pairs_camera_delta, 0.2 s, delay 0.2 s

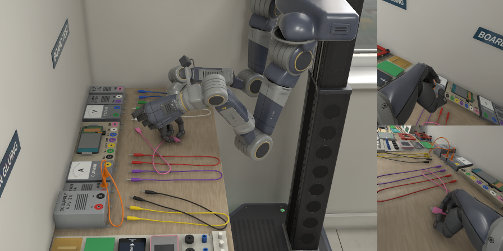R -46 54 1737, 29 93 24, -74 38 -56, 4, tips 19 33 106, 18 59 108, 6 43 67, -9 41 60, -21 40 54. L -132 -38 1434, -52 15 84, 77 -35 54, 7, tips 17 -31 107, 18 -62 108, 7 -44 74, -10 -40 66, -22 -39 60. Base. Camera 999, 1 -84 -55

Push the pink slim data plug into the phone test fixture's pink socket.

R: position x=+1 y=+3 z=+2 rotation rx=+0.0 ry=-0.1 rz=-0.1 grip=+3 thumb thumb_x=+0 thumb_y=-2 thumb_z=+0 index index_x=+0 index_y=+1 index_z=+0 middle middle_x=+0 middle_y=+0 middle_z=+0 ring ring_x=+0 ring_y=+0 ring_z=+0 little little_x=+1 little_y=+0 little_z=+0 | L: position x=+0 y=+0 z=+0 thumb thumb_x=+0 thumb_y=+0 thumb_z=+0 index index_x=+0 index_y=+1 index_z=+0 middle middle_x=+0 middle_y=+0 middle_z=-1 ring ring_x=+0 ring_y=+0 ring_z=+0 little little_x=+0 little_y=+0 little_z=-1 | base forward=+0 left=+0 turn_left=+0.0
